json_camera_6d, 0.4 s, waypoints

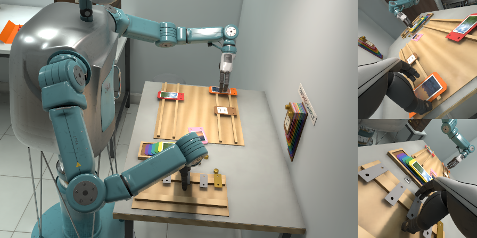R 19 179 1150, -1 83 56, 4 -56 83, 70, tips 15 4 125, 21 89 126, 4 89 125. L 188 -150 1612, -8 83 56, 4 -56 83, 65, tips 15 -6 124, 21 -87 126, 4 -87 125. Base. Camera 808, 7 -82 -56
{"right": {"position": [0.019, 0.179, 1.150], "rotation": [-0.999, -0.030, 0.025, 0.038, -0.563, 0.825], "gripper": 0.070, "thumb": [0.015, 0.004, 0.125], "index": [0.021, 0.089, 0.126], "middle": [0.004, 0.089, 0.125]}, "left": {"position": [0.188, -0.150, 1.612], "rotation": [-0.996, -0.086, -0.012, 0.038, -0.557, 0.829], "gripper": 0.065, "thumb": [0.015, -0.006, 0.124], "index": [0.021, -0.087, 0.126], "middle": [0.004, -0.087, 0.125]}, "base": [0.000, 0.000, 0.000]}

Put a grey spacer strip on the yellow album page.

{"right": {"position": [0.021, 0.177, 1.148], "rotation": [-0.997, -0.071, -0.002, 0.038, -0.565, 0.824], "gripper": 0.066, "thumb": [0.015, 0.005, 0.125], "index": [0.021, 0.087, 0.126], "middle": [0.004, 0.087, 0.125]}, "left": {"position": [0.188, -0.150, 1.612], "rotation": [-0.996, -0.086, -0.012, 0.038, -0.557, 0.829], "gripper": 0.066, "thumb": [0.015, -0.006, 0.124], "index": [0.021, -0.087, 0.126], "middle": [0.004, -0.086, 0.125]}, "base": [0.000, 0.000, 0.000]}
